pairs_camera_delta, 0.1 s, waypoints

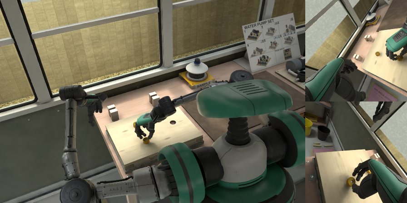R -31 156 1228, 6 79 61, -88 -25 40, 14, tips 10 32 123, 24 65 125, 5 57 121, -10 43 56, -22 42 51. L -232 62 1132, 6 79 61, -15 61 -78, 70, tips 15 -4 124, 21 -89 126, 4 -90 125, -13 -90 122, -28 -92 108. Base. Camera 950, -6 -79 -60

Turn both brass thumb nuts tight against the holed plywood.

R: position x=+0 y=-2 z=-1 rotation rx=-0.1 ry=-0.2 rz=+0.0 grip=+3 thumb thumb_x=+1 thumb_y=-3 thumb_z=+0 index index_x=+0 index_y=+3 index_z=+0 middle middle_x=+0 middle_y=+4 middle_z=+1 ring ring_x=+0 ring_y=+0 ring_z=+0 little little_x=+0 little_y=+0 little_z=+0 | L: position x=+1 y=+0 z=+1 rotation rx=+0.0 ry=+0.2 rz=+0.2 grip=+1 thumb thumb_x=+0 thumb_y=+1 thumb_z=+0 index index_x=+0 index_y=+0 index_z=+0 middle middle_x=+0 middle_y=+0 middle_z=+0 ring ring_x=+0 ring_y=+0 ring_z=+0 little little_x=+0 little_y=-1 little_z=-1 | base forward=+0 left=+0 turn_left=-0.1
